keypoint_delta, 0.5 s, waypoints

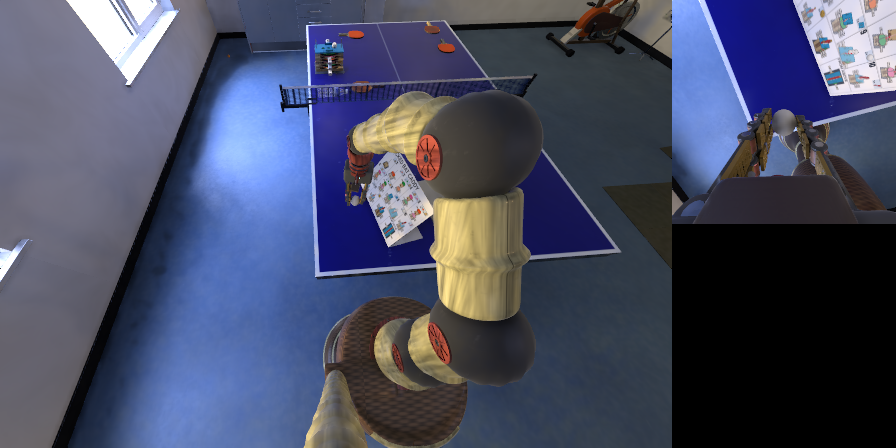R 76 699 506, 1 100 0, 99 -1 -15, 36. Base. Head -3 60. Camera 1038, 0 87 49, 100 0 0

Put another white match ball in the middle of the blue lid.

R398497496501499488493500509 B500500500
